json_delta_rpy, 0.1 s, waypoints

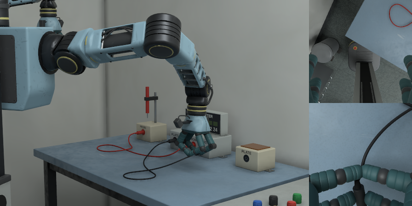R 299 -516 47, -6 3 -100, 42 91 0, 0, tips 19 -3 110, 19 7 110, -19 12 108, -19 -13 108. L 403 58 349, 0 0 -100, 1 -100 0, 112, tips 19 66 131, 19 -66 131, -19 -66 131, -19 66 131. Base. Camera -1164 -966 435, 92 36 -14, 37 -93 0

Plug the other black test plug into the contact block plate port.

{"right": {"position": {"x": 16.0, "y": -87.1, "z": -5.7}, "rotation": {"roll": -0.3, "pitch": 0.1, "yaw": -14.9}, "thumb": {"thumb_x": 0.0, "thumb_y": 6.4, "thumb_z": -5.1}, "index": {"index_x": 0.0, "index_y": -10.5, "index_z": -8.3}, "middle": {"middle_x": 0.0, "middle_y": -6.5, "middle_z": -4.4}, "ring": {"ring_x": 0.0, "ring_y": 6.7, "ring_z": -4.4}}, "left": {"position": {"x": 0.1, "y": 0.3, "z": -0.2}, "rotation": {"roll": 0.1, "pitch": 0.0, "yaw": -0.5}}, "base": {"forward": -0.4, "left": 0.3, "turn_left": 0.0}}
